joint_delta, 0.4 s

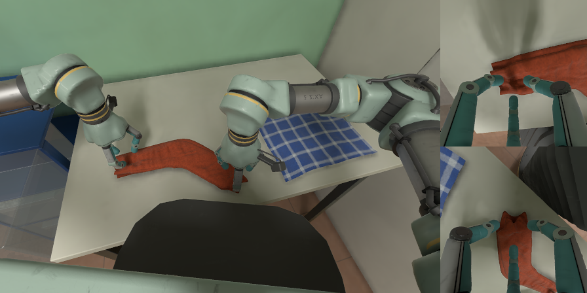R joints 84 17 -86 122 -133 116 127, 359 -15 853, 0 0 -100, -49 87 0, 55, tips 0 -36 146, 31 18 146, -31 18 147. L joints 86 64 -88 126 -128 109 -22, 390 305 853, 0 0 -100, 66 -75 0, 41, tips 0 28 146, 25 -14 147, -25 -14 147. Torso joints 284. Base. Camera 99 8 1310, 60 5 -80, 9 -100 0

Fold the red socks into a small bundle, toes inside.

R499506495509500496490499t500499500i500500500m500500500 L456426556479465547860501t500500500i501499500m499500500 B500500500
